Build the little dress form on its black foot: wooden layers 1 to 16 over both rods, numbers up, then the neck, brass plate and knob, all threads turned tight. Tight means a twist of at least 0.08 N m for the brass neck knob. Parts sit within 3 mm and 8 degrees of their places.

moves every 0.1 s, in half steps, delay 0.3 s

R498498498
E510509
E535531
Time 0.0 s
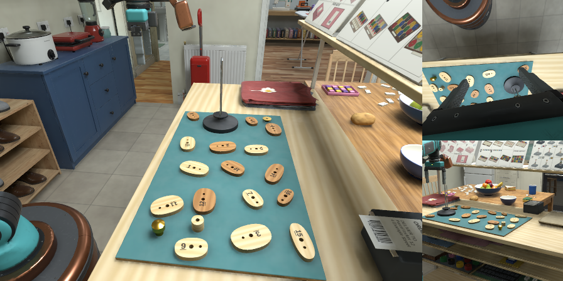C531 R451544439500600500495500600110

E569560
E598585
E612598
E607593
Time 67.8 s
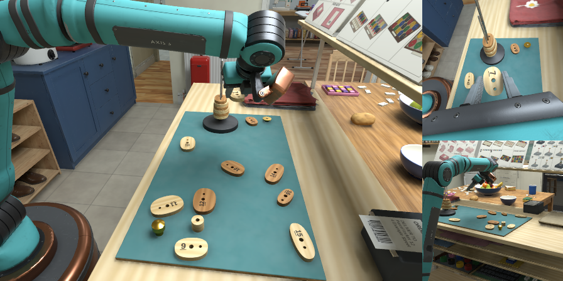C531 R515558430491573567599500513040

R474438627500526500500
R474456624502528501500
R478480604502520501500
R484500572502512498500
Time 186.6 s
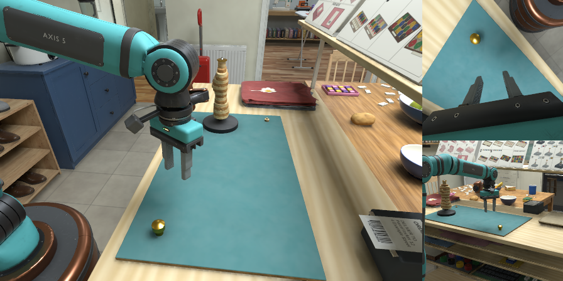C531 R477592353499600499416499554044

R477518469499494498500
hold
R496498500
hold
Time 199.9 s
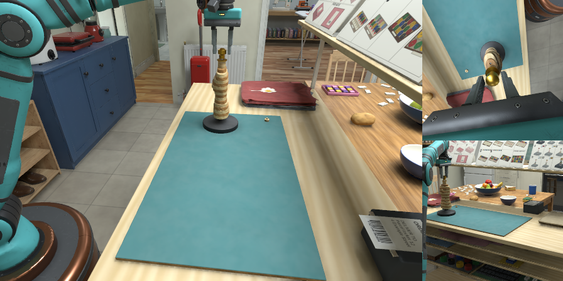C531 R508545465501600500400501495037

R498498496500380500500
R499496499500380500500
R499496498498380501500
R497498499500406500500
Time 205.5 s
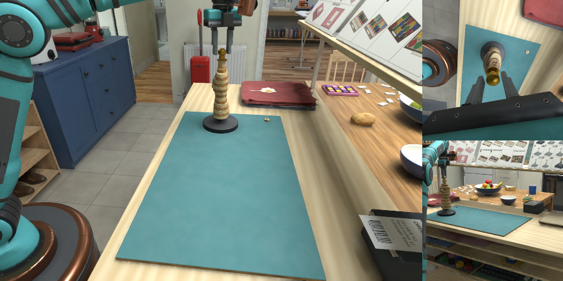C531 R508546465500600500585500552037

R498496497502378499500
R498496496502378499500
R498498498500380500500
R498498498500380500500
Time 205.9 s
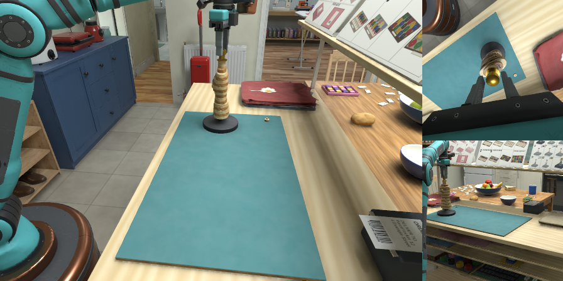C531 R508545465500600500511500599037

R498498498500380500500
R499496497502378501500
R498496499502378501500
R497496497500380500500
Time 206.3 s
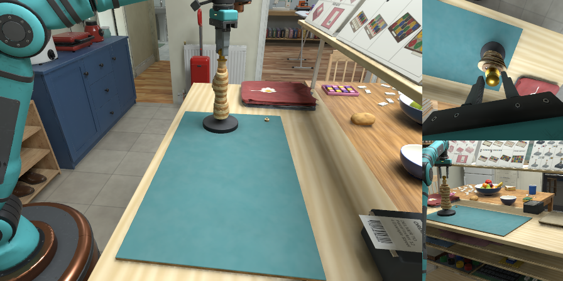C531 R508546465500600500436500577037

R496496498500380500500
R497498497500380500500
R500498498500378500500
R498498498500378500500
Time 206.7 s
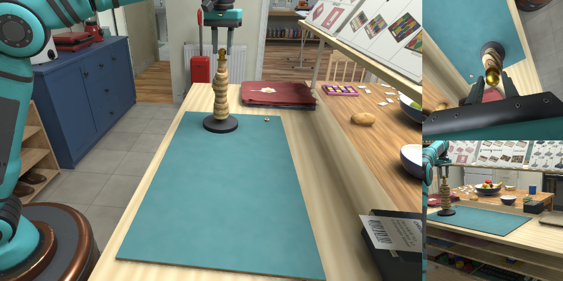C531 R508545465500600500402500518037

R499496498500380500500
R497496496500380500500
R498496499500380500500
R499498499497378500500
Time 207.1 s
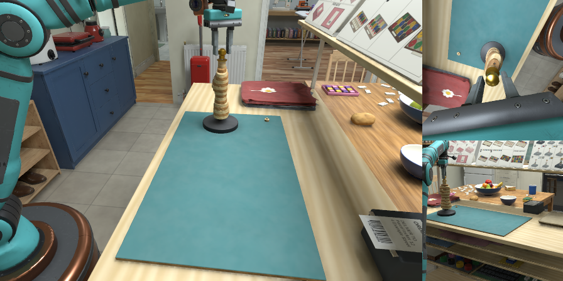C531 R508546465500600501419501441037

R499498498497388499500
R497498497500420500500
R497496496500456500479
R498496498500482500500
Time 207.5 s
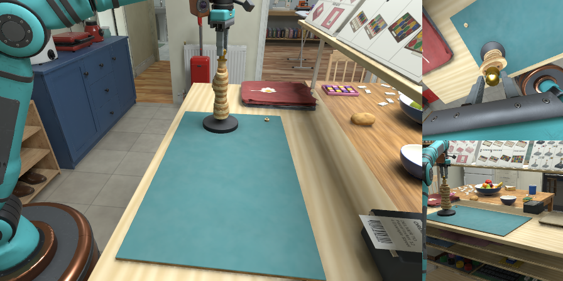C531 R508546465500600500485500401037

hold
hold
R498496498500510500500
R498496498500550500500
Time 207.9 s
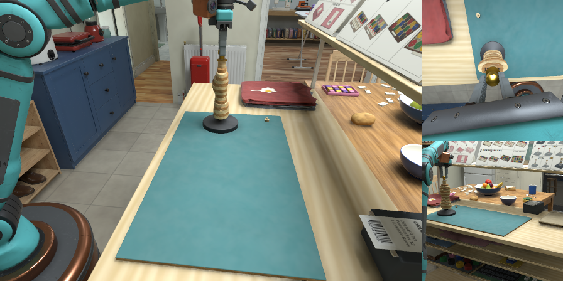C531 R508546465500600500506500400027

R498496498500592500500
R498496496500616500500
R497496497500622500500
R498496496500622500500
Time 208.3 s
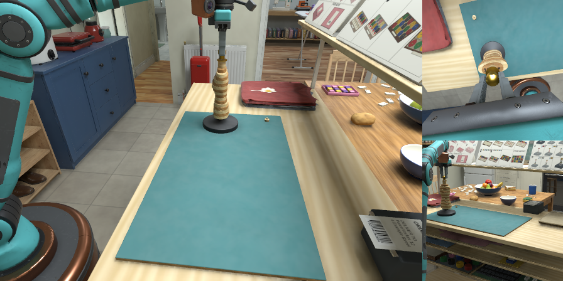C531 R508546465500600500477500403027

R498496497500622500500
R497496497500622500500
R498496496500624500500
R497496497500624500500
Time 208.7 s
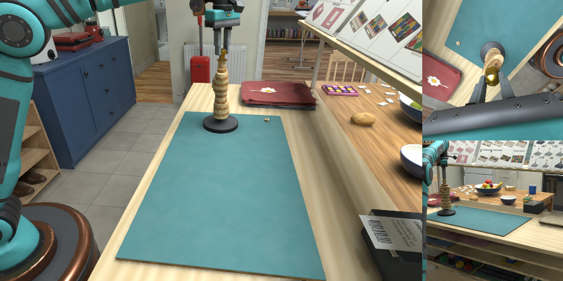C531 R508546465500600500413500450027

R496496496500622500500
R498496496500622500500
R497496497500622500500
R496496497500622500500
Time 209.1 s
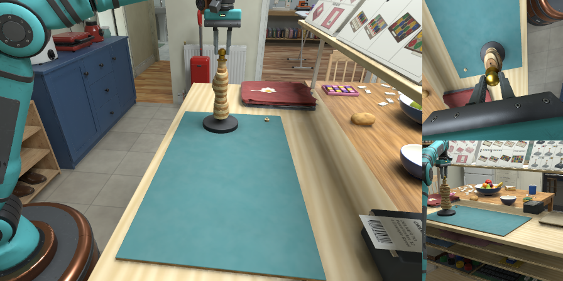C531 R508546465500600500404500529027

R497496497500622500500
R497496498500624500500
R497496496500624500500
R497496497500622500500
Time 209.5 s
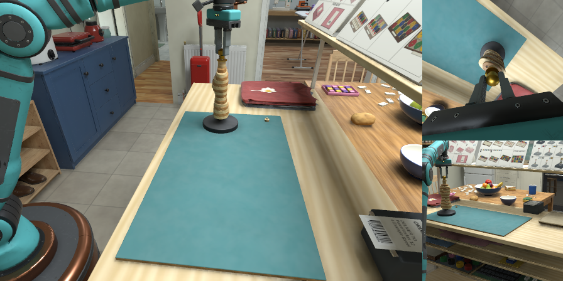C531 R508546465500600500456500590027

R496496498500622500500
R497496496500622500500
R497496497500622500500
R496496498500622500500
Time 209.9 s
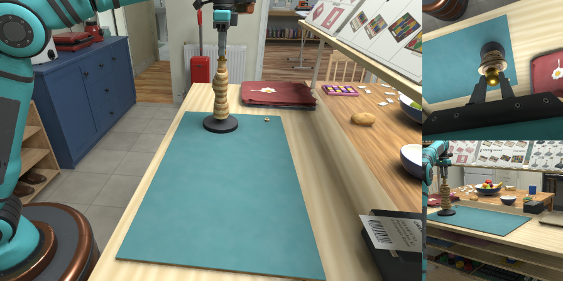C531 R508546465500600500535500594027

R497496497500624500500
R497496498500624500500
R497496497500622500500
R498496498500622500500
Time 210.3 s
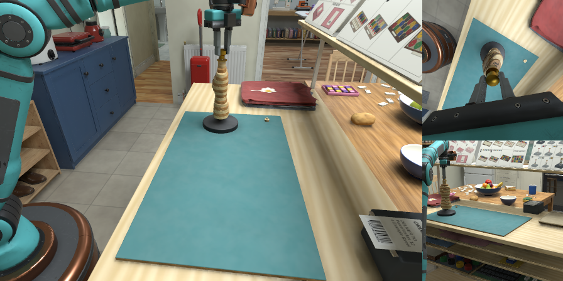C531 R508546465500600500592500538027

R498496498500622500500
R498496499500620500500
R496496497500586500500
R498496497500542500500
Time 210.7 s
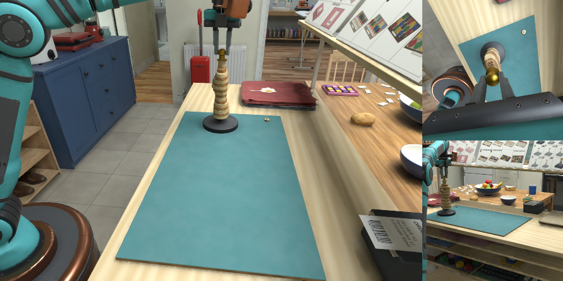C531 R508546465500600500586500450027

hold
hold
R497496497500500500510
hold
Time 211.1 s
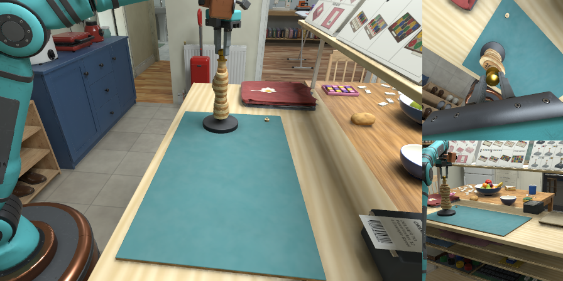C531 R508546465500600500569500427027

hold
hold
R499498499500496500500
R499498499500464500500
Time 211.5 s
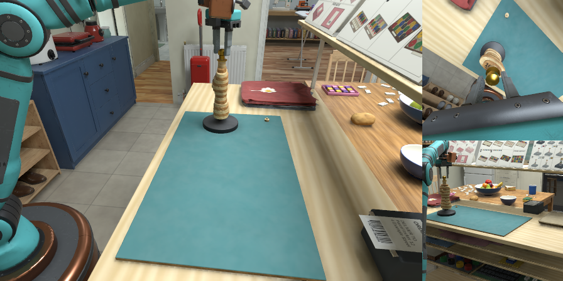C531 R508546465500600500569500427037

R499498499500420500500
R497496497500390500500
R498496497500380500500
R497496497499380498500
R498498498500380498500
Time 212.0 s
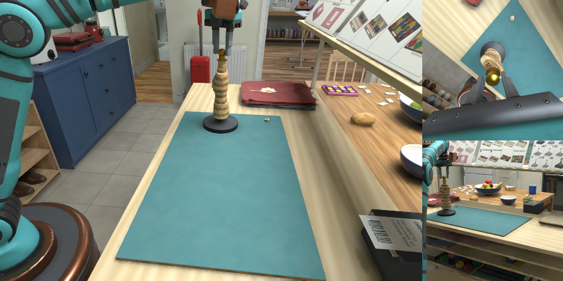C531 R508546465500600500589500454037

R498498498500378498500
R499498498502378500500
R499496497502378501500
R497496498500380500500
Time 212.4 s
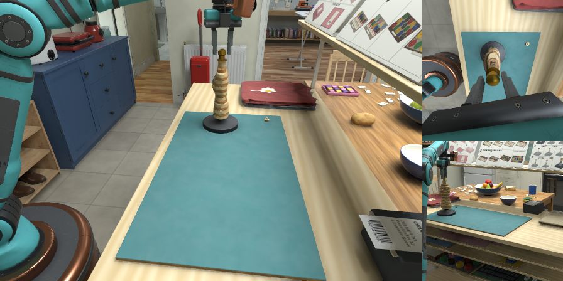C531 R508546465500600500595500531037

R497496497501380499500
R496498498502380499500
R499498498502378499500
R500496498500378500500
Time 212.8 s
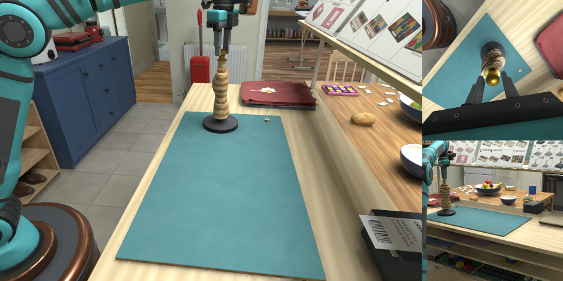C531 R508546465500600500543501590037

R498496498500380500500
R497496497500380500500
R497498496500380500500
R498496499500378500500
